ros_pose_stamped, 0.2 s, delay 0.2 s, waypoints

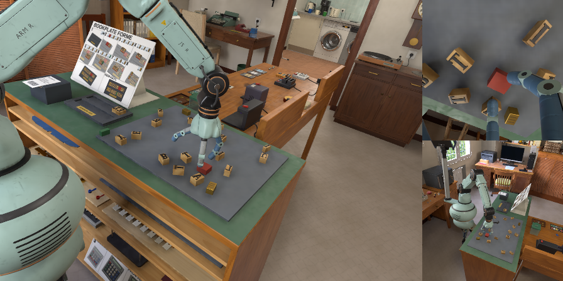R -355 -439 914, 0 0 -100, -100 -2 0, 101, tips 0 -111 126, 28 16 147, -28 16 146. Base. Camera -731 181 1412, 42 -75 -51, -81 -56 14
pose: {position: {x: -0.3554, y: -0.4387, z: 0.9139}, orientation: {x: 0.714, y: -0.700, z: -0.001, w: 0.001}}
gripper: {position: 0.1011}
thumb: {thumb_x: 0.0000, thumb_y: -0.1114, thumb_z: 0.1262}
index: {index_x: 0.0280, index_y: 0.0159, index_z: 0.1465}
middle: {middle_x: -0.0278, middle_y: 0.0162, middle_z: 0.1465}
base: {forward: 0.0000, left: 0.0000, turn_left: 0.000}

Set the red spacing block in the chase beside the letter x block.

pose: {position: {x: -0.3556, y: -0.4390, z: 0.8903}, orientation: {x: 0.714, y: -0.700, z: -0.001, w: 0.001}}
gripper: {position: 0.1006}
thumb: {thumb_x: 0.0000, thumb_y: -0.1113, thumb_z: 0.1262}
index: {index_x: 0.0272, index_y: 0.0160, index_z: 0.1464}
middle: {middle_x: -0.0278, middle_y: 0.0163, middle_z: 0.1464}
base: {forward: -0.0006, left: 0.0002, turn_left: 0.000}
